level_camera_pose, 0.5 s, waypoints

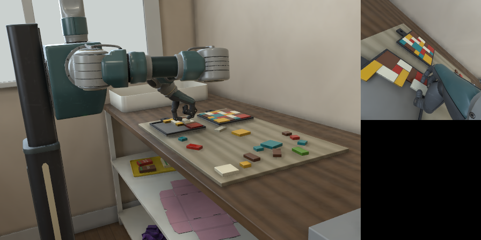R -5 349 1311, 1 100 0, 93 -1 38, 11, tips 18 29 107, 18 64 108, 7 45 63, -10 43 56, -22 41 51. Base. Camera 400, -2 25 97, 100 7 0
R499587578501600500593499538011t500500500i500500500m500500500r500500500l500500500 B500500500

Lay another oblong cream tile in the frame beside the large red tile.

R496589580500600501591499541000t500507496i501491496 B500499500
